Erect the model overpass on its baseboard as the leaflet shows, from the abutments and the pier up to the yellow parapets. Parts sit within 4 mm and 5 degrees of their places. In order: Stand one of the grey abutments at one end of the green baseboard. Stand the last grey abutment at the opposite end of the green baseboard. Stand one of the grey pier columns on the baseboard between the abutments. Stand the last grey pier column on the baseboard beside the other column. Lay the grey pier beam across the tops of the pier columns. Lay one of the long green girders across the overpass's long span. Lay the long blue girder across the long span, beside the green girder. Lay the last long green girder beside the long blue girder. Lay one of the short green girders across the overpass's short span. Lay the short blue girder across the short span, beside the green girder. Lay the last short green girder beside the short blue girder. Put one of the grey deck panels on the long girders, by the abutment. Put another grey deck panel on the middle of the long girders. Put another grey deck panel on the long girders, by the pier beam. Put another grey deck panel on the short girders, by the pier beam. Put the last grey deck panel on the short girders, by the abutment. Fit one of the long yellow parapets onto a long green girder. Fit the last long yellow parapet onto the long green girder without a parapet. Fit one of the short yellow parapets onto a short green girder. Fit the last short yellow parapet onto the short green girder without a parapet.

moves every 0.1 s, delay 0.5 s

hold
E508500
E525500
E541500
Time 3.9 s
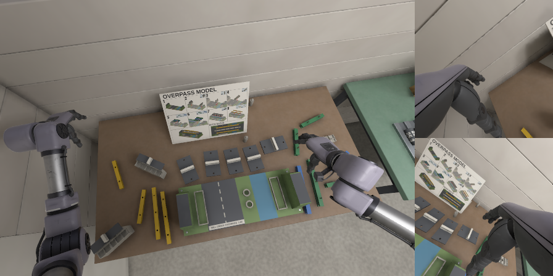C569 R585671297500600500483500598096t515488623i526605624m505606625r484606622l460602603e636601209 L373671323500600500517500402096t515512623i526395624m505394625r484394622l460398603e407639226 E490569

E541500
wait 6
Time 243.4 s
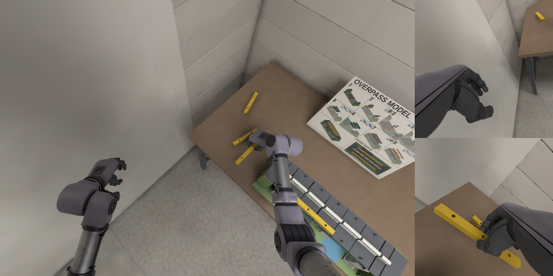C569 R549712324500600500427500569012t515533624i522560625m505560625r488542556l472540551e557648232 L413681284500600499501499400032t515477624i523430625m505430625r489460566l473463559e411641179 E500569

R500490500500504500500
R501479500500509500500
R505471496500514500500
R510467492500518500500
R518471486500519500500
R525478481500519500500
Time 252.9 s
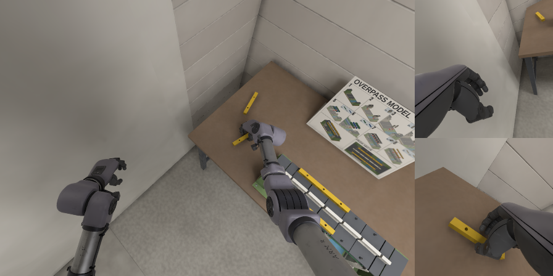C569 R544726343500600500444500583026t515526624i522567625m505567625r489540566l473538559e550638255 L413681284500600499501499400032t515477624i523430625m505430625r489460566l473463559e411642179 E500569

Rt500503499i500498499m500498499
Rt501512496i500496498m500495497r500501498l500500498
R500500500t502520493i499492497m500492495r500500497
R500497500t502521492i499491496m500491495l500500497
R500491500t502520493i499490496m500490495r500500497
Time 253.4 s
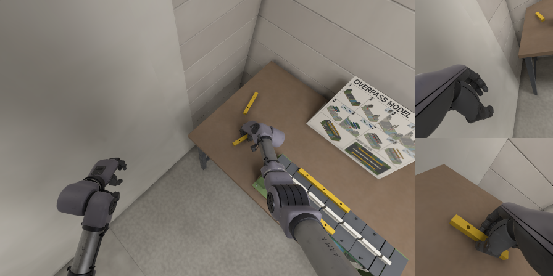C569 R544728343500600500444500583015t515530625i522560626m505560626r489540566l473538559e551636258 L413681284500600499501499400032t515477624i523430625m505430625r489460566l473463559e411642179 E500569

R500487500i499489496r500500497l500500498
R500483500l500500498
R500482500r500500497l500500498
R500489500
Rr500501497l500501498
hold
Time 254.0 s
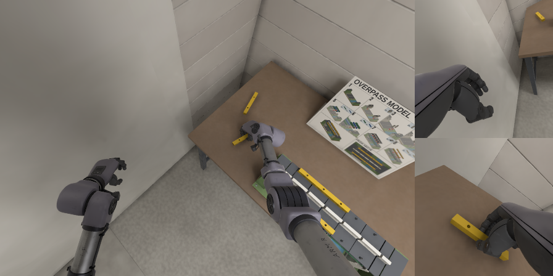C569 R545727343500600500444500583013t515532624i522560625m505559625r489540563l473538557e550637256 L413681284500600499501499400032t515477624i523430625m505430625r489460566l473463559e411642179 E500569

R500499500
Rm500490496r500501499l500501498
hold
hold
Rr500501499l500501499 B502499495
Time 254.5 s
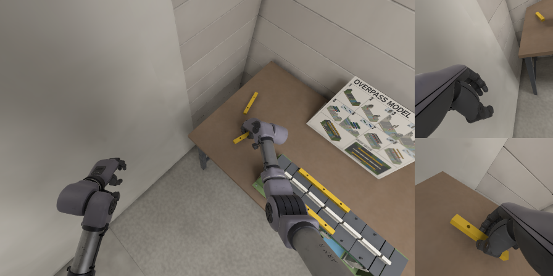C569 R545721343500600500444500583013t515532624i522560625m505559625r489540559l473538554e550640251 L413681284500600499501499400032t515477624i523430625m505430625r489460566l473463559e411641179 E500569

B506499487
B510498476
B514498467
B518497458
B522497450
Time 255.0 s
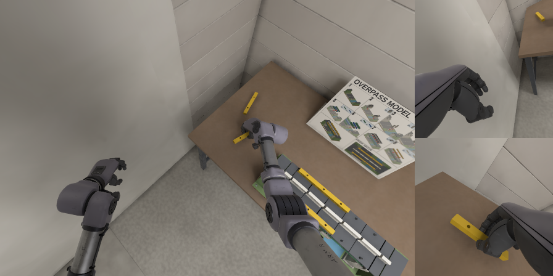C569 R545720343500600500444500583013t515532624i522560625m505559625r488542557l472539552e550640251 L413681284500600499501499400032t515477624i523430625m505430625r489460566l473463559e411642179 E500569

B524496443
B527495435
B530495429
B531495426
B532494423
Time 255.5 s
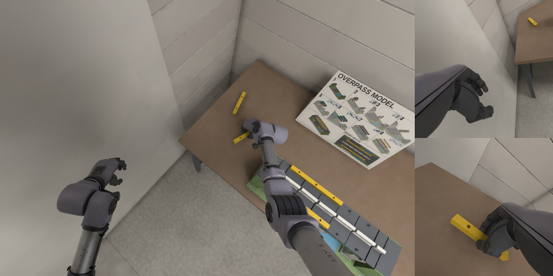C569 R556720339500600500447500585013t515532624i522560625m505559625r488543556l472540551e558639248 L422680284500600499498499400032t515477624i523430625m505430625r489460566l473463559e417641180 E500569

B534493418
B535493417
B535493418
B533493421
B532494424
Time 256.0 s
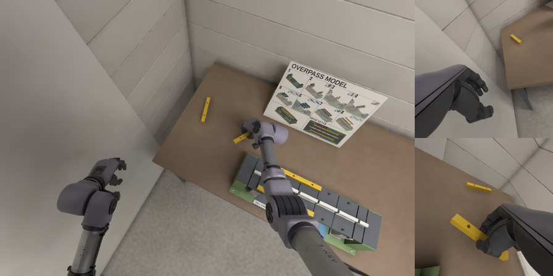C569 R554720342499600501448499586013t515532624i522560625m505559625r488543556l472540551e556640249 L420680289500600499496499400032t515477624i523430625m505430625r489460566l473463559e413641184 E500569

B531494426
B530495430
B527495436
B524496443
B521497450
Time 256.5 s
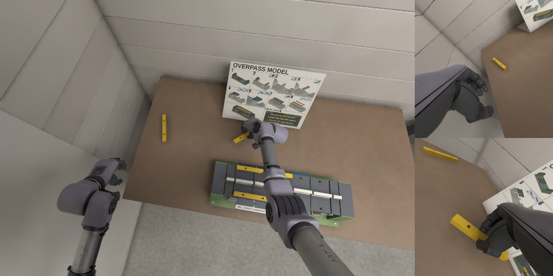C569 R558721345499600500448499585013t515532624i522560625m505559625r488543556l472540551e560641252 L424682291500600499497499400032t515477624i523430625m505430625r489460566l473463559e418643186 E500569

B517498459
B514498467
B509498478
B505499487
hold
